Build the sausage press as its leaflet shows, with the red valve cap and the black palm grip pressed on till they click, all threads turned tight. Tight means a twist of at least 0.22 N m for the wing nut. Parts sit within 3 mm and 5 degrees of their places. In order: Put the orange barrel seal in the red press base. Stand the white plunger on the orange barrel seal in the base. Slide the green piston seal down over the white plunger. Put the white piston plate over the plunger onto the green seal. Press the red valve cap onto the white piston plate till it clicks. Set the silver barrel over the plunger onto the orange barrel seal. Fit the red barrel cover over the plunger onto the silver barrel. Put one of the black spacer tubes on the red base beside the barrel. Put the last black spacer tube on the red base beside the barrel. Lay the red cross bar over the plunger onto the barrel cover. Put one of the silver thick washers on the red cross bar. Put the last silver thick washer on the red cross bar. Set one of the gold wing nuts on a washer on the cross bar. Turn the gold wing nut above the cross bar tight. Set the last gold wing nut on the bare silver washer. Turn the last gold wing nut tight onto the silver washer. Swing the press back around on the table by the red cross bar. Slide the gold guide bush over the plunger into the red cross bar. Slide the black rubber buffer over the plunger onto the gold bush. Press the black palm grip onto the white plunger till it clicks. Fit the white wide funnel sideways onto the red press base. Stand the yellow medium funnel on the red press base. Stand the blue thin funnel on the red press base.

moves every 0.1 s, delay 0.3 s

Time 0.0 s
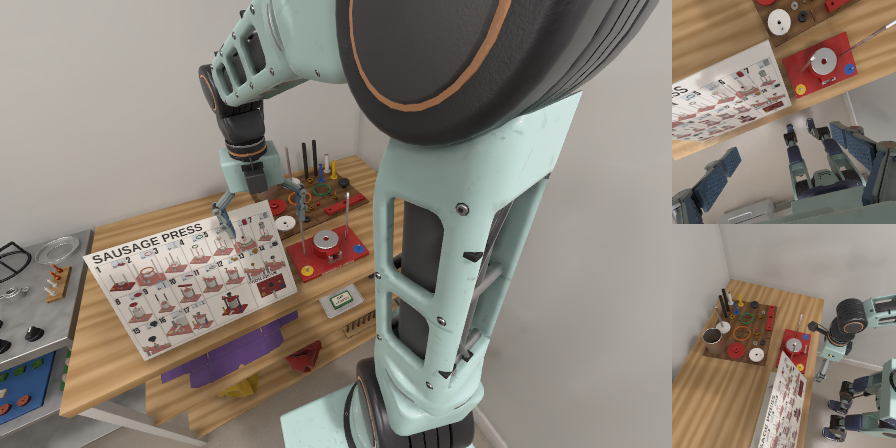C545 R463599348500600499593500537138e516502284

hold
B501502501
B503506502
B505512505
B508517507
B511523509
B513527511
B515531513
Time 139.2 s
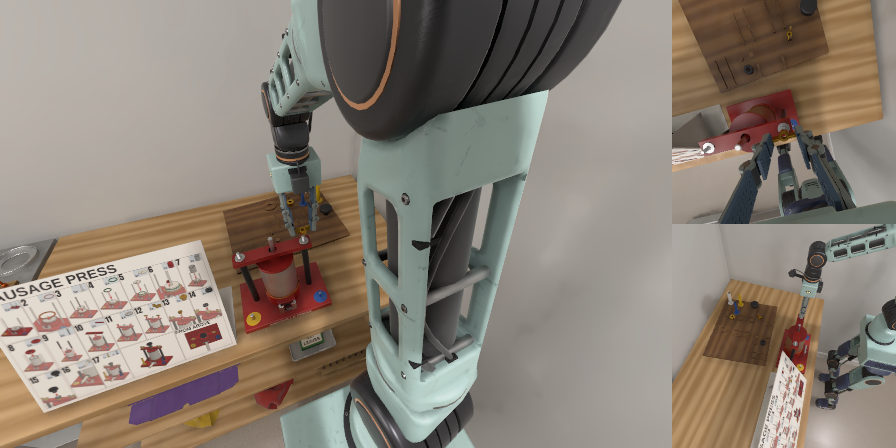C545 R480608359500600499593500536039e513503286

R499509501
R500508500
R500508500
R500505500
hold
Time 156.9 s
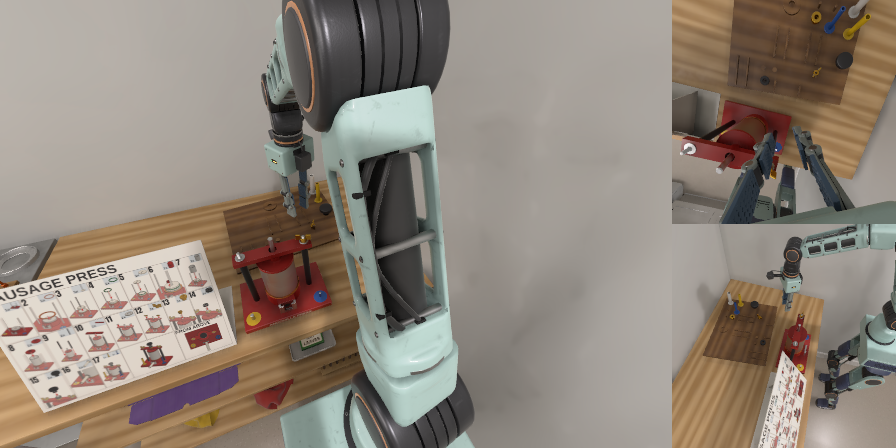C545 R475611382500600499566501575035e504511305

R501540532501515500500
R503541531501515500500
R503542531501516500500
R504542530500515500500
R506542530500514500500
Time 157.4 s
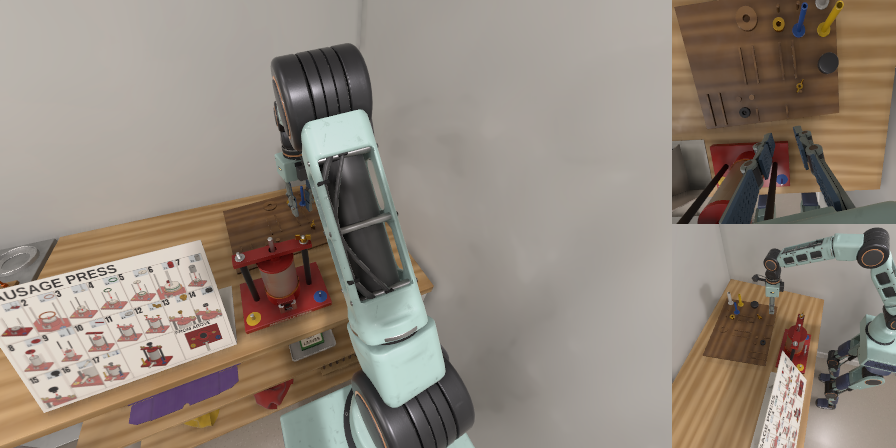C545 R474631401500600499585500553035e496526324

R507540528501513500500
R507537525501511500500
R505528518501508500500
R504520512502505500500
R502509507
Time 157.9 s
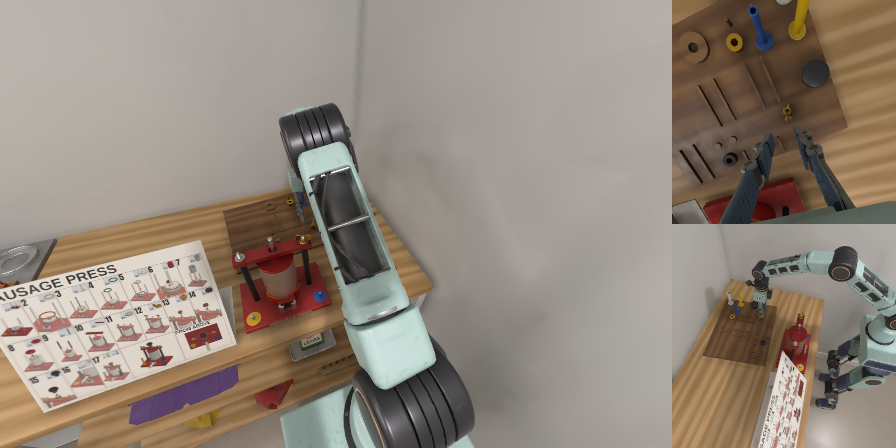C545 R476653417501600498596500528035e493546340

R501503502
hold
hold
R499508501500500501500
R498517501
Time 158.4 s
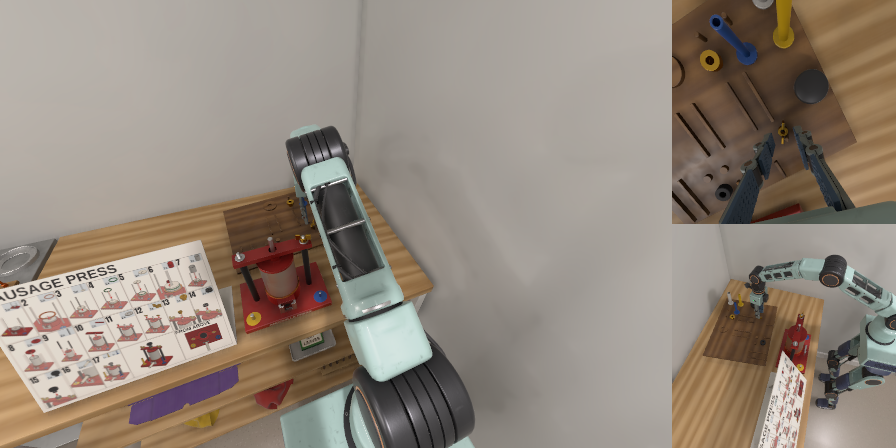C545 R478662423501600499598500519035e493555345

R499518501
R500512500
R500506500
R500503500
hold
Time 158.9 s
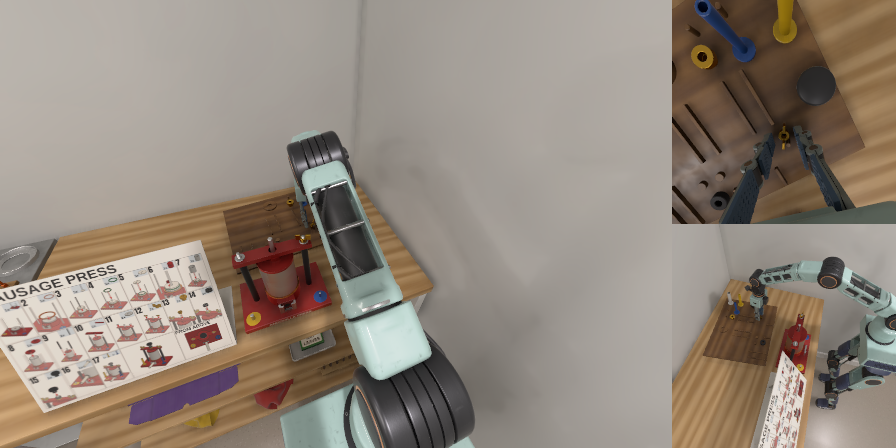C545 R478668423500600499598500519035e493558346

R500500500500499500474
hold
hold
hold
hold
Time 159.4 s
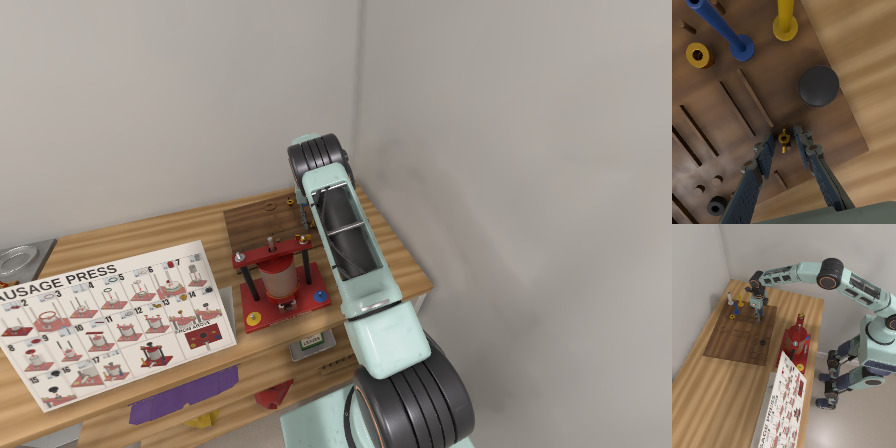C545 R478669423500600499598500520035e493559347

hold
hold
hold
R500489500
R500475499
R498461495501499501500e498475489
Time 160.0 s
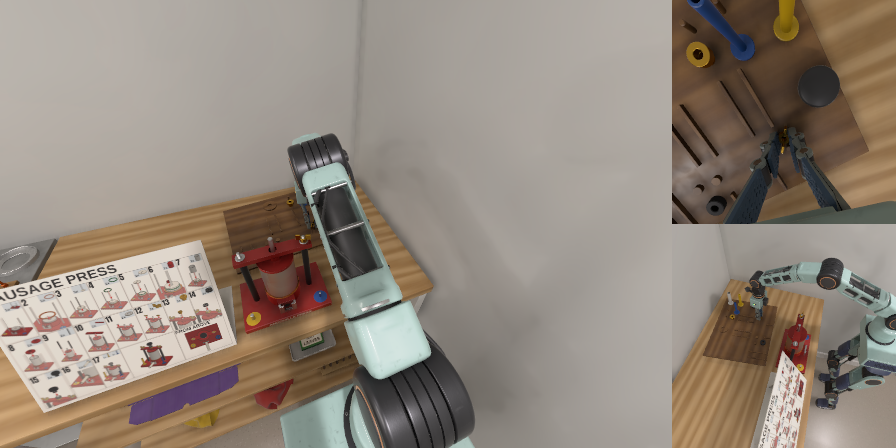C545 R478669423500600499598500520016e493559347

R496454489501497500500
R491454480500495499500
R487459471498494499500
R483463465497493499500
R482466462497493499500
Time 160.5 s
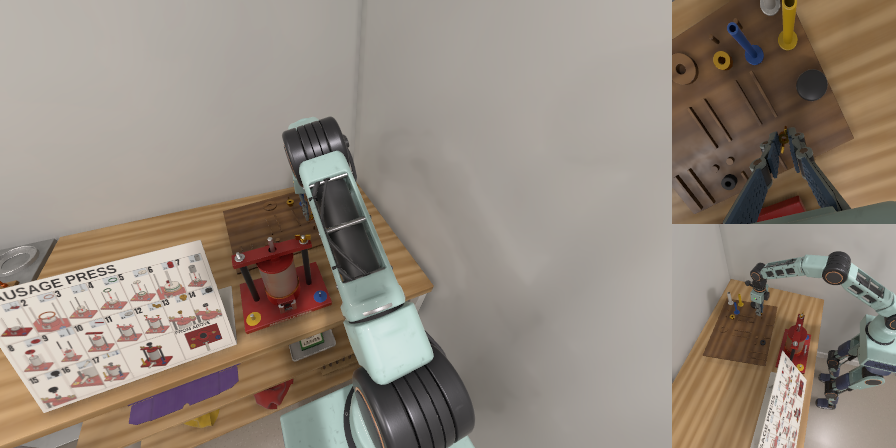C545 R477655421499600501597501522016e493549342

R480470460498493499500
R479472459499493500500
R479474458499493500500
R480475458499493500500
R479476458500493500500
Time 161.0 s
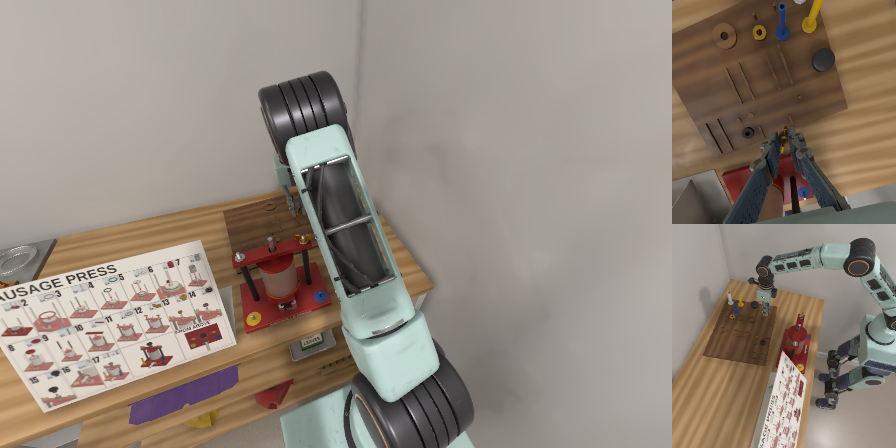C545 R468635403500600499594500534016e491530326

R479476457500493500500
R479477457500494500500
R479478456499494500500
R480479456499493499500
R480480455499493499500
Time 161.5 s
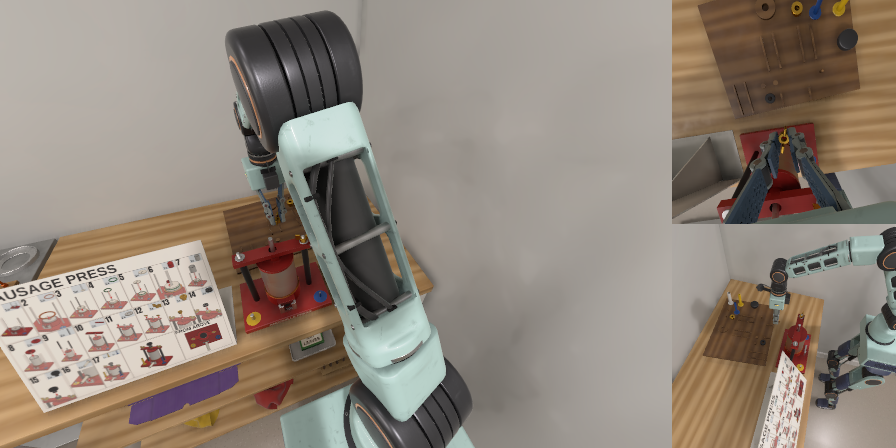C545 R458622382500600500589500545016e493516308

R480485456499495500500
R482489458499496500500
R486495467499497500500
R490499478
R494501489500499501500
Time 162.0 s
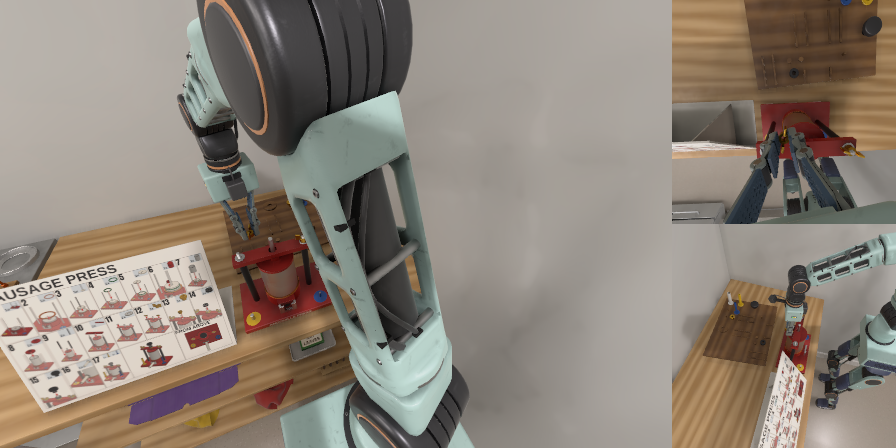C545 R447611358501600500583499556016e498508292

hold
hold
hold
R502504500
R503509499500500501500
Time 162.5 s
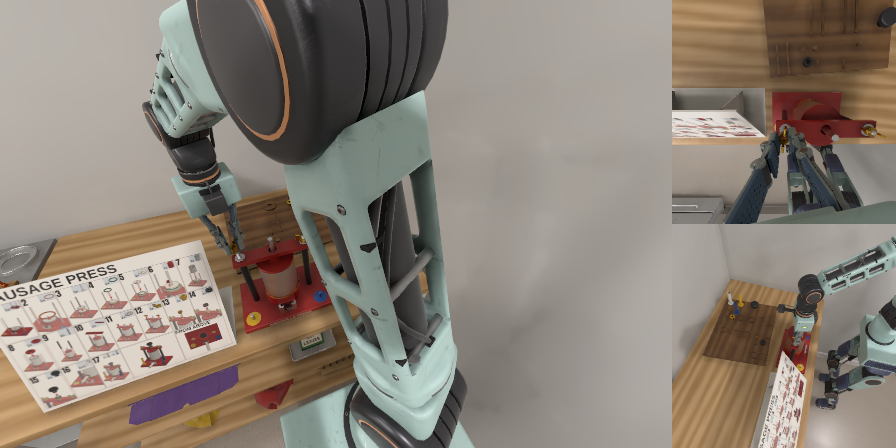C545 R442609345500600500581500559016e499506287

R502511500
R501510500
R500509500
R500508500
R500505500
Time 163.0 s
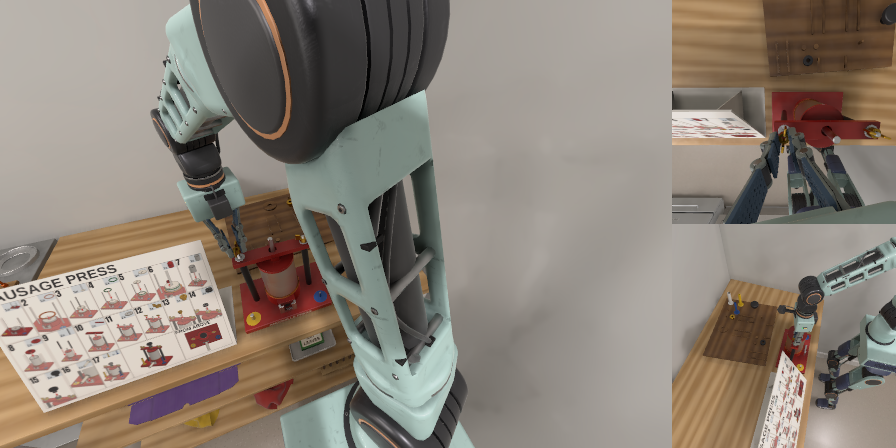C545 R443612345499600500581501559016e499506288

hold
hold
R500500500500500500514
hold
hold
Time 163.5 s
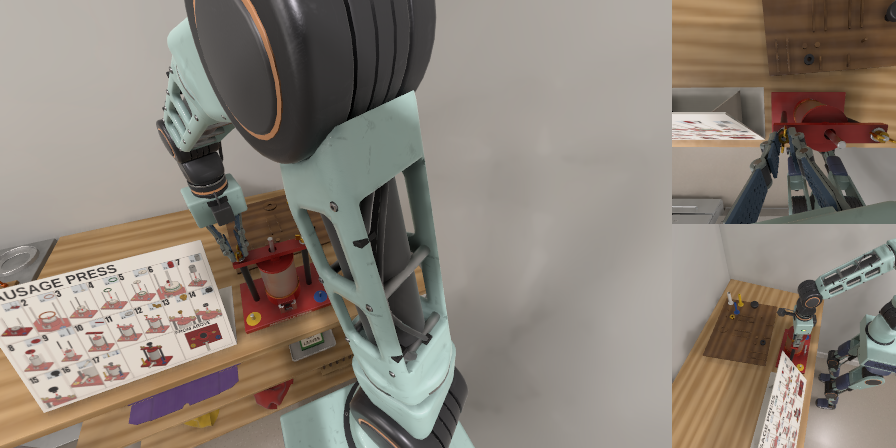C545 R443615345499600500581501559016e499506289

hold
R501500499
R505499493
R510497486
R511497484
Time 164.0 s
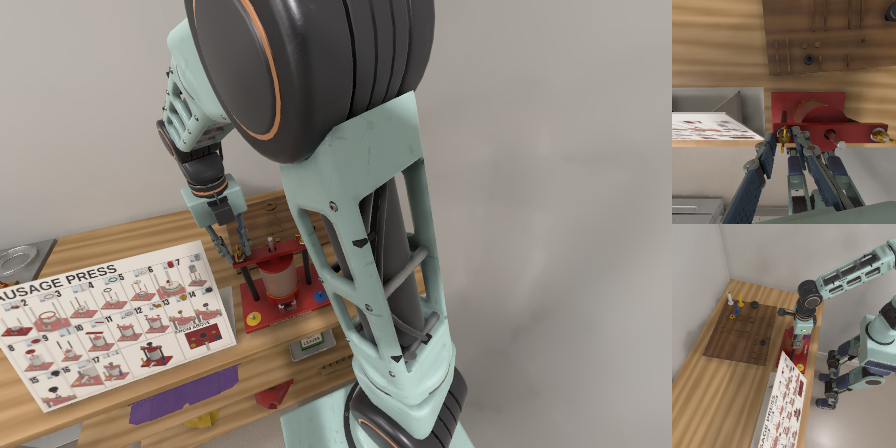C545 R443616345499600499581501559030e498506289

R509498486
R505500492
R502500497
hold
R500500500500500500470
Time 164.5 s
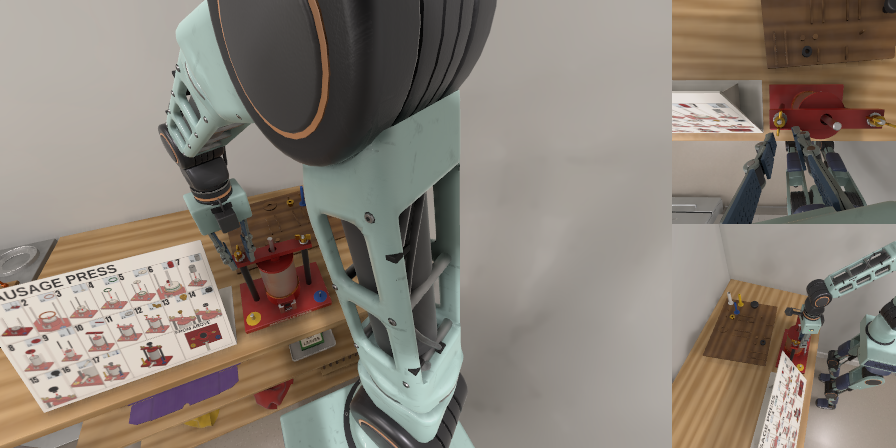C545 R446615339499600500581501559030e503504284

hold
hold
hold
hold
hold
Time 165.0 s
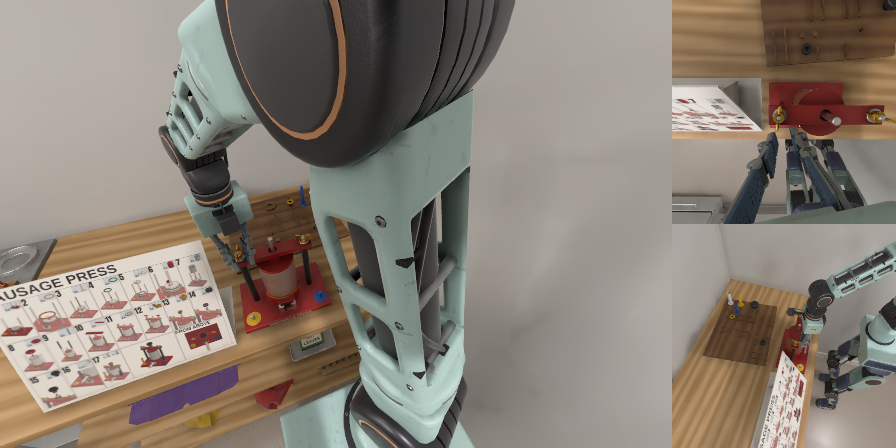C545 R447615338499600500581501559018e504504284

R499500500
R494500497
R487500495
R481500498
R477500504
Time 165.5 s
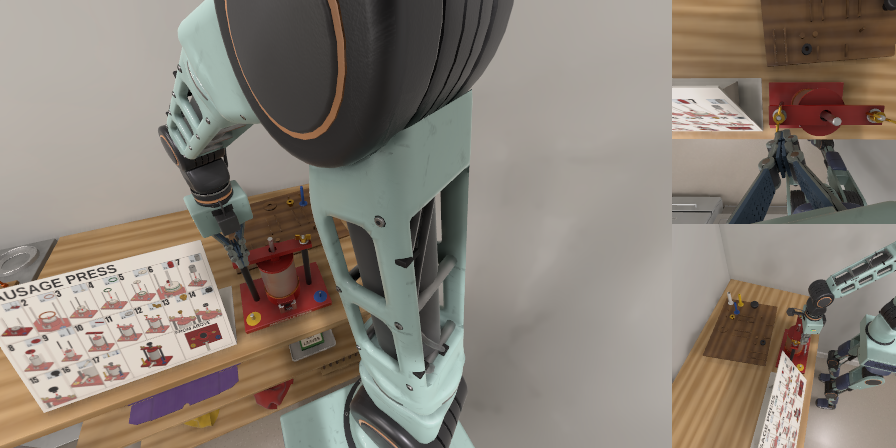C545 R447615338499600500581501559000e504504284

R477500512
R482500518
R490499522
R498500523
R506500522501500500500
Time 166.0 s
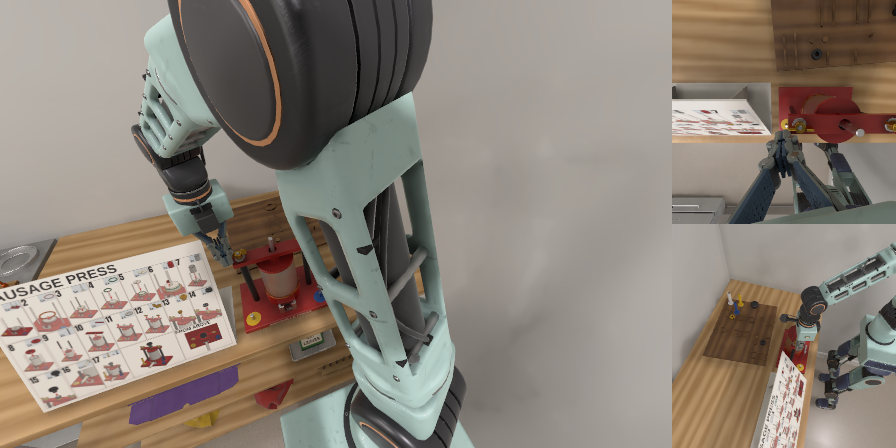C545 R437614340500600500581500559000e498506287

R513500520
R519500515
R523500509
R523500500
R521501492
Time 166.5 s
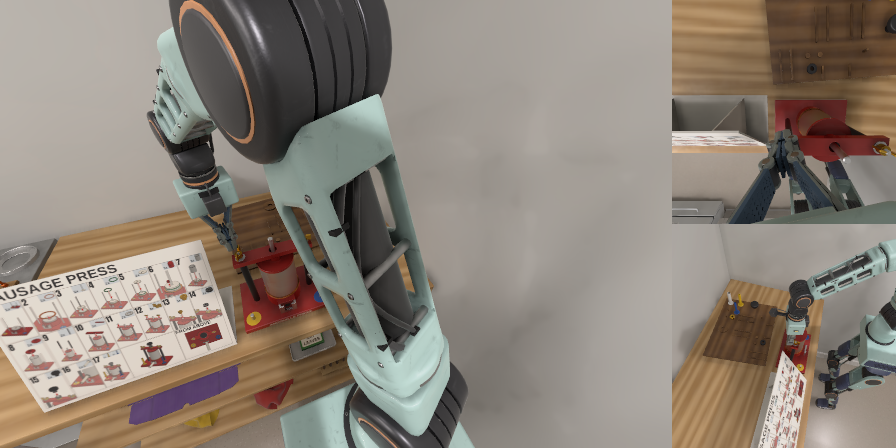C545 R438614351500600500581500559000e494509293

R518501485
R512501480
R504500477
R496500476
R488501479
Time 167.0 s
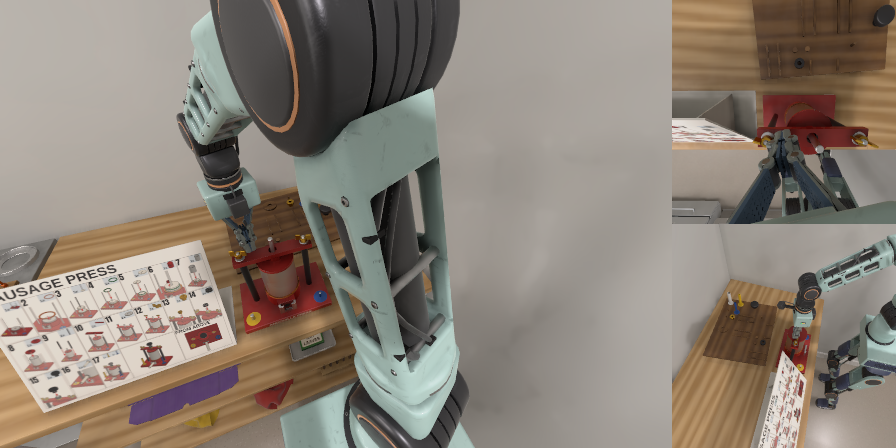C545 R449615348499600500581500559000e501506289

R482501484
R478500491
R477500499
R478500508
R481500514
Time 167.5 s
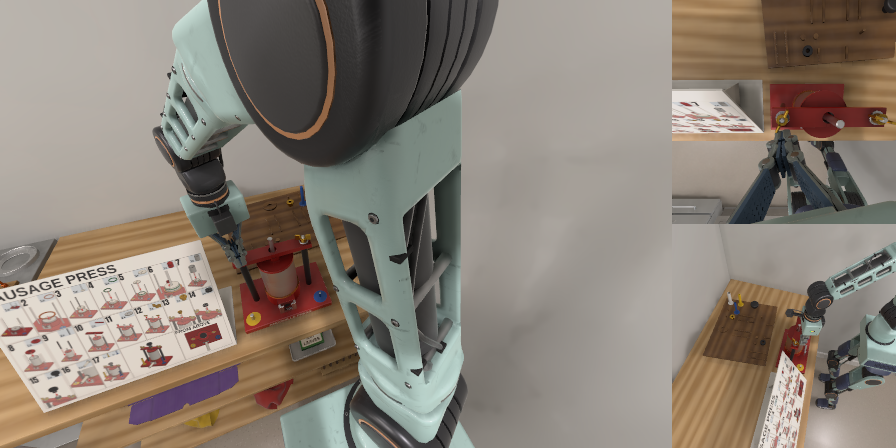C545 R445615338500600501581500559000e503504284

R486500519
R494500522
R503500521
R507500518
R508500513
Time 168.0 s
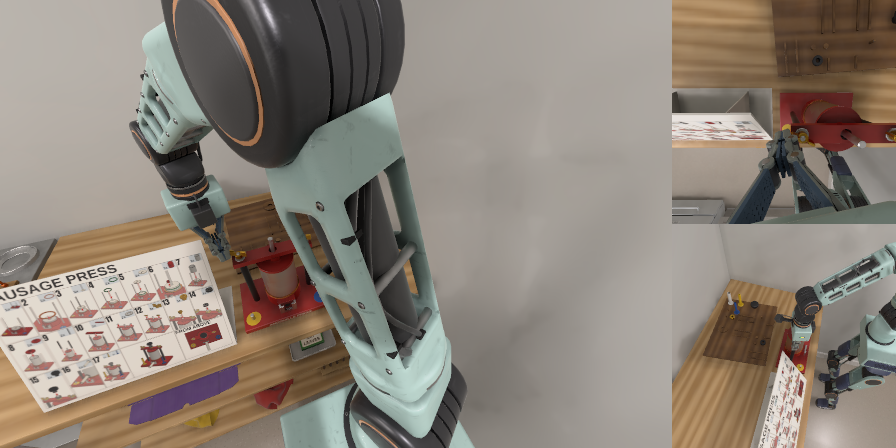C545 R435615343500600500581500559000e496508290

R508500509
R505500504
hold
hold
hold
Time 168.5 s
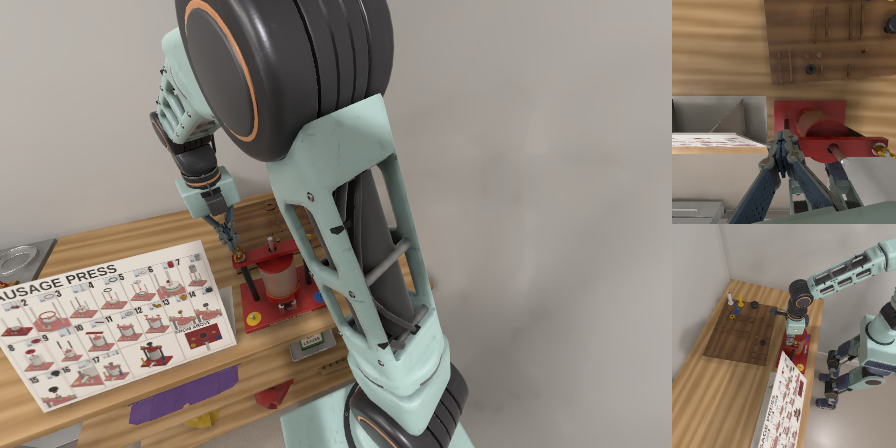C545 R438615351500600500581500559000e495509293

hold
R505500503
R511500505
R518500503
R522501498
R521501490
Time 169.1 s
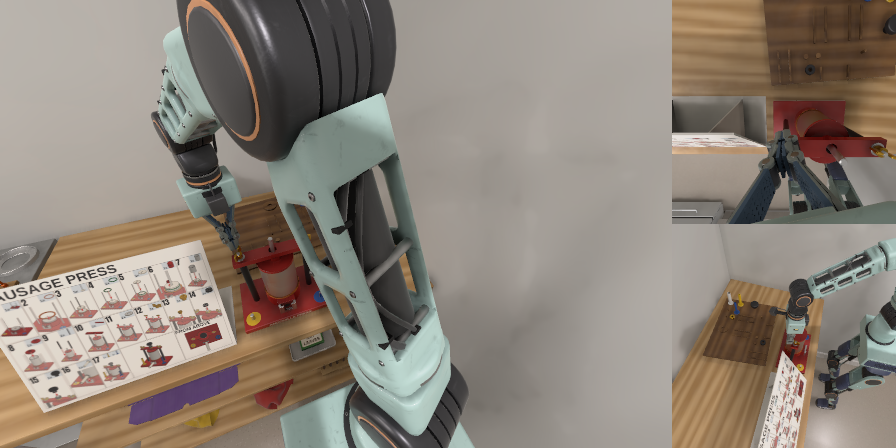C545 R439615351500600500581500559000e495509293

R518500484
R511500479
R503500477
R494501477
R486501480
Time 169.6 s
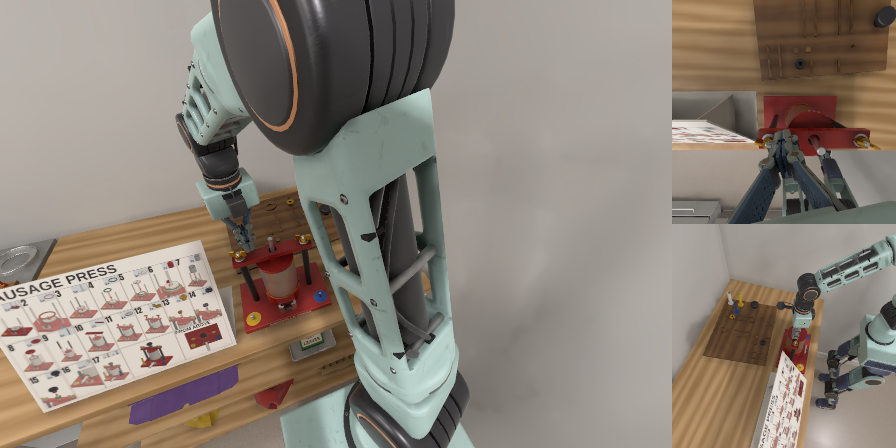C545 R448615349499600500581500559000e502506289

R481501486
R477500492
R476500502
R477500510
R483500516e483507509
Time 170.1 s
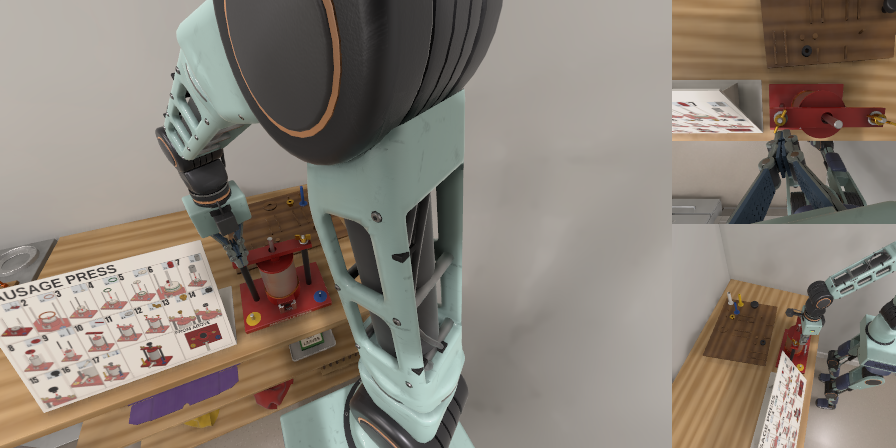C545 R446615338500600501581500559000e503504285

R489500521
R498500523
R506500524
R513500520
R519500515
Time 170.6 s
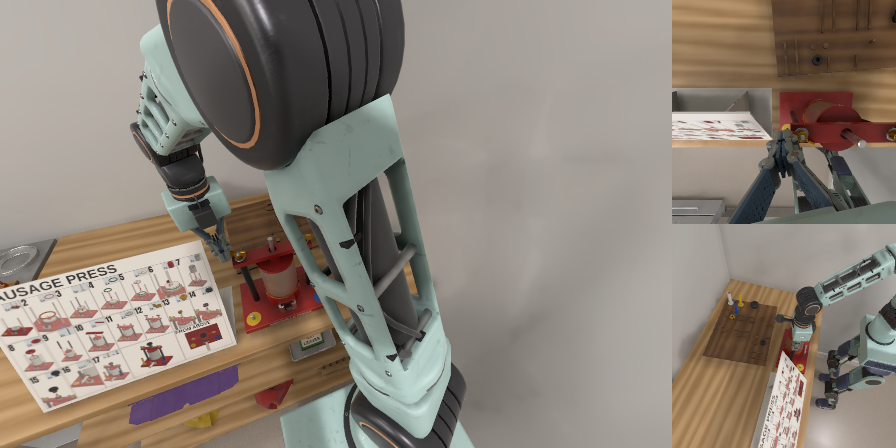C545 R436615342500600500581500559000e495508289

R523500507
R524500500
R521501491
R518501485
R512500479
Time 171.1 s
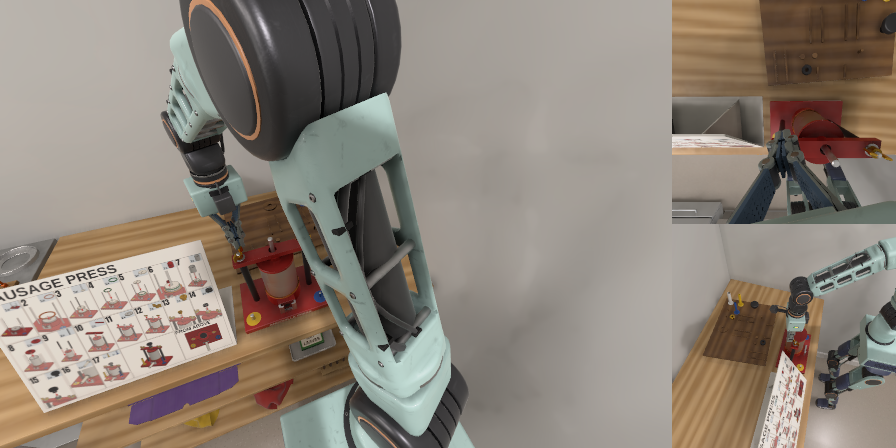C545 R442615352499600500581500559000e496508292

R503500476
R494501477
R487501480
R482500485
R477500491
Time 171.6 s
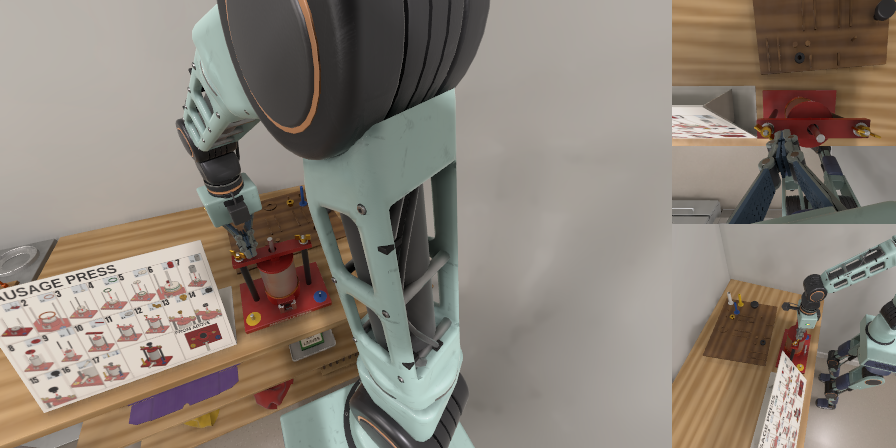C545 R450615345499600501581500559000e503505286

R476500501
R477500509
R483500516
R488500520
R497500523
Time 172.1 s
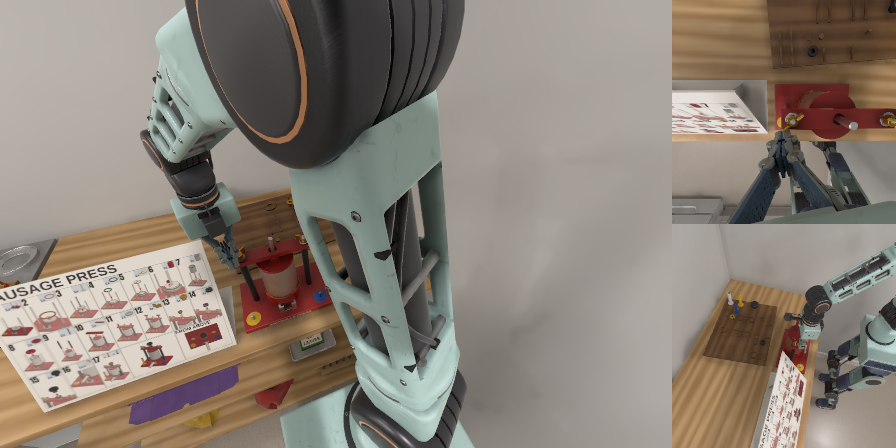C545 R440615338500600500581500559000e500505286

R505500523
R513500521
R518500516
R522500509
R522500500
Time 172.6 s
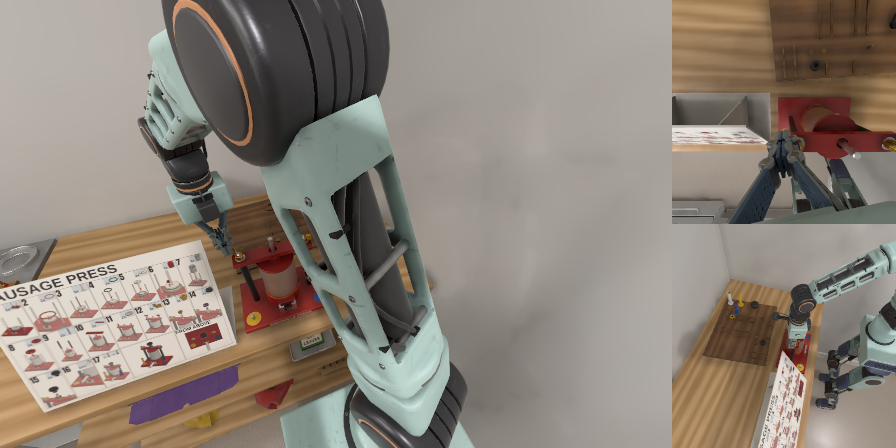C545 R436615348500600500581500559000e494509292

R522501491
R519501485
R513501480
R505500477
R495500477
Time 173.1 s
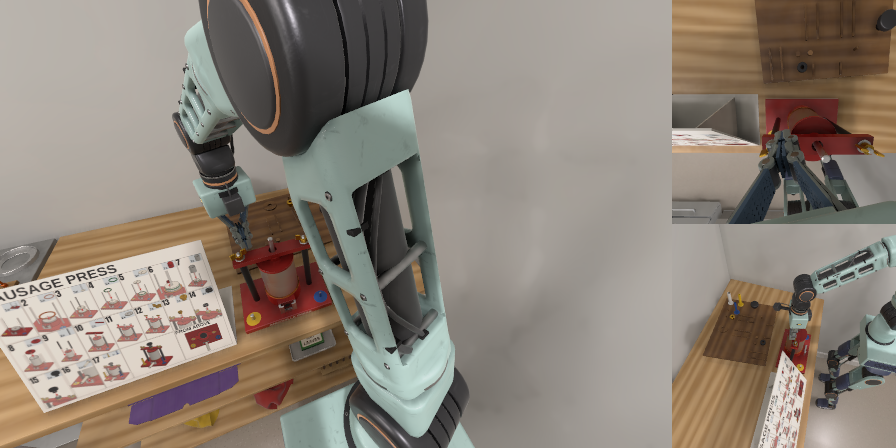C545 R447615351499600500581500559000e499507291

R488501479
R482501484
R477500488
R470500494
R465500499
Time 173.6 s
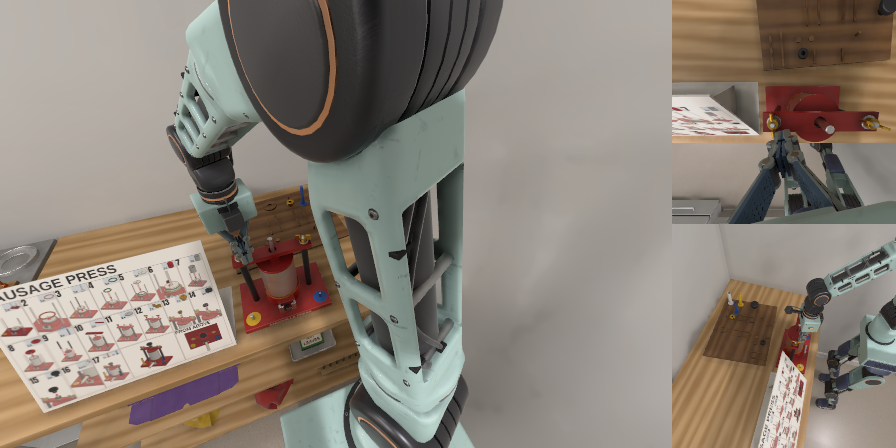C545 R449616341499600501581500559000e503504285

R465501509
R469501520
R478503527
R492502531
R501502528
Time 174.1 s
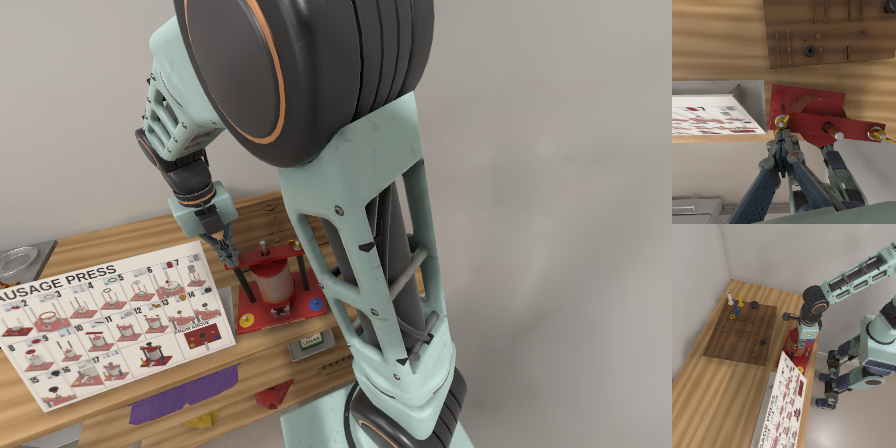C545 R440615340503600500581498559000e496507289

R501502522502501502500
R498494515502502502500
R497486511502505501500
R498485508503511501500
R501491505503516501532
